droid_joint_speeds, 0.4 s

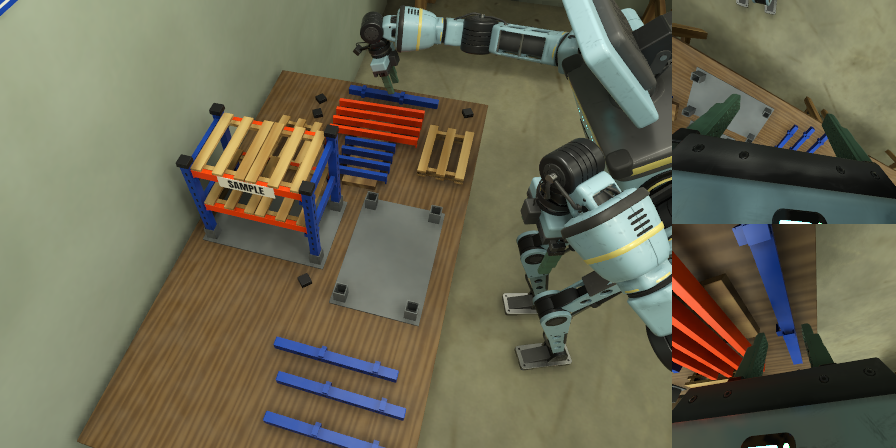R joints 100 44 -58 39 73 -110 11, 548 -516 62, -32 14 -94, -35 -94 -2, 46. L joints 151 60 -84 114 121 -114 61, 382 298 367, -1 0 -100, 1 100 0, 110. Torso joints 382. Base. Camera 743 818 1198, 1 -58 -82, -100 4 -4

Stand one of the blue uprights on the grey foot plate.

[0.03, -0.05, -0.03, -0.11, -0.05, 0.01, -0.07, 0.58, 0.00, 0.00, 0.00, 0.00, 0.00, 0.00, 0.00, 0.00, 0.000, 0.000, 0.000, 0.000]
